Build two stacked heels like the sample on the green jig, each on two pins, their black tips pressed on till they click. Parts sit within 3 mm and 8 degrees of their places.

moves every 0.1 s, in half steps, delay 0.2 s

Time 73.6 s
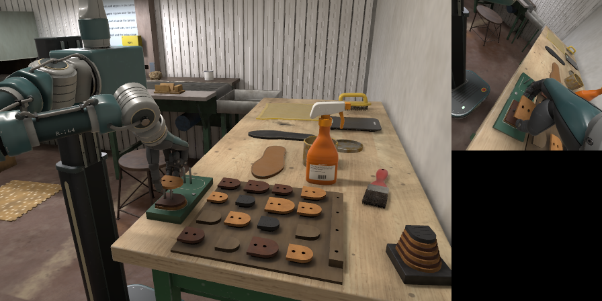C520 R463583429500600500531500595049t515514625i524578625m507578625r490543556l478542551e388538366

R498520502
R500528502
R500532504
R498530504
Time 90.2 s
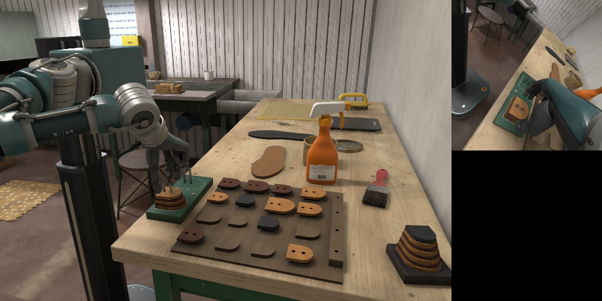C520 R465581425500600500530500595055t515512624i524582625m506582626r490540565l479539559e387538366

R546534409
R537540423
R526538444498502500500
R514528469
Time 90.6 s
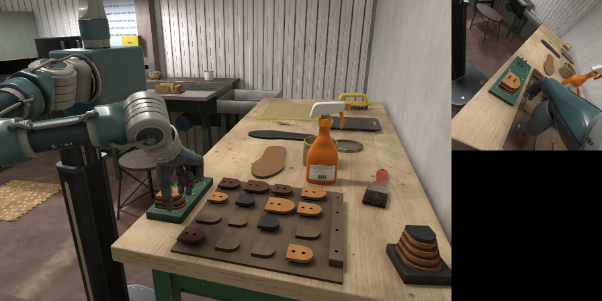C520 R474584406500600501531499595055t515512624i524581625m506581626r490540566l479539560e390539366

R505514490
hold
R500498502
hold
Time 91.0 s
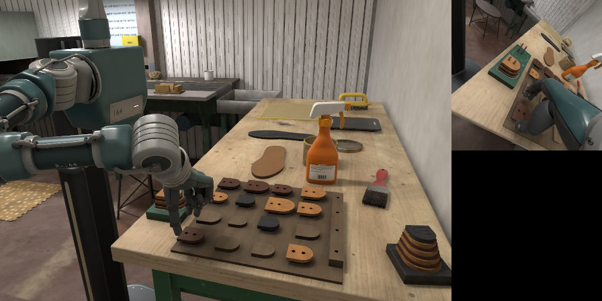C520 R478590397500600501532499595055t515512624i524581625m506581626r490540566l479539560e393541366

R500500502
R500512502
R502526502t500502500i500498500m500498500
R502534502500498500500t500504500m500498499l500500499
R500530502t500502500i500498500m500498500
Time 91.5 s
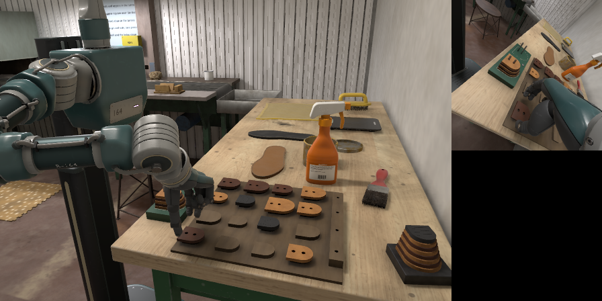C520 R478591397500600500532500595055t515512624i524581625m506581626r490540566l479539560e393541366

R500520502t500505500i500495500m500495500
hold
Rt500504500i500495500m500495500l500500501
Rt500504500i500496500m500496500
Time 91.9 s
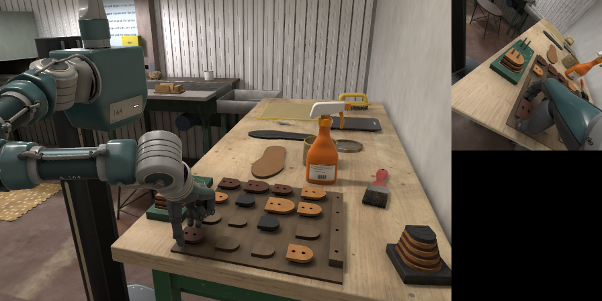C520 R479596397500600501531499595048t515515624i524578625m506578625r490540566l478539559e394543366

Rt500503500i500499500m500499500
Rt501508499i499498500m500498499r500500498l501500498
Rt501512498i499496499m500496498r500500497
R498488502l501500497
R498468502t500511498i500493499m500493499r500500497l501500497
